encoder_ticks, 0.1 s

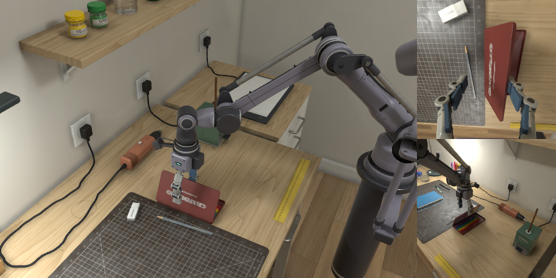R joints -31 49 126 3 89 31, 486 304 89, -1 5 -100, 0 -100 -5, 73. Camera 73 1006 888, 35 -71 -60, -88 -47 3
1696,2606,3480,2078,3059,2399,73

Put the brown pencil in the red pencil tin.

1678,2610,3445,2073,3062,2416,41
